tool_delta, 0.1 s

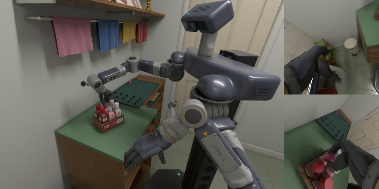R -242 514 866, 0 100 0, 27 0 96, 23, tips 12 28 124, 24 65 125, 7 68 125, -10 43 56, -22 42 51. L 29 414 325, 0 100 0, 100 0 4, 96, tips 15 12 123, 21 -106 124, 4 -106 125, -13 -107 122, -28 -104 102. Base. Camera 678, 2 45 89, 100 -4 0

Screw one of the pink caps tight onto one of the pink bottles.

R500501499500500477485t511524492i498489497m499488496r500500500l500500500 L500500500
